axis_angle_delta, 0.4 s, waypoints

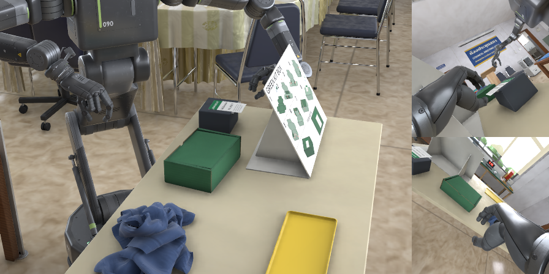R 458 -204 183, 12 13 -98, 66 73 18, 38, tips 15 20 124, 24 74 125, 6 73 125, -10 40 66, -22 39 60. L 338 386 106, 25 -81 -53, -16 51 -85, 26, tips 15 -26 125, 24 -68 125, 6 -67 125, -10 -40 66, -22 -40 60. Base. Camera 1909 -574 869, -80 39 -46, 44 90 0

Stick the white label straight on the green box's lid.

right position: 0.1 0.0 0.0; rotation: -0.32 0.94 0.10 0.1; gripper: 3.8; thumb: 0.0 0.0 0.0; index: 0.0 0.0 0.0; middle: 0.0 0.0 0.0; ring: 0.0 -0.1 -0.1; little: 0.0 0.0 0.0
left position: 1.5 -3.1 -2.7; rotation: -0.56 -0.18 -0.81 6.1; gripper: 2.2; thumb: 0.0 -0.3 0.0; index: 0.0 0.3 0.0; middle: 0.0 0.2 0.0; ring: 0.0 0.0 0.0; little: 0.1 0.0 0.0
base: 0.0 0.0 0.0
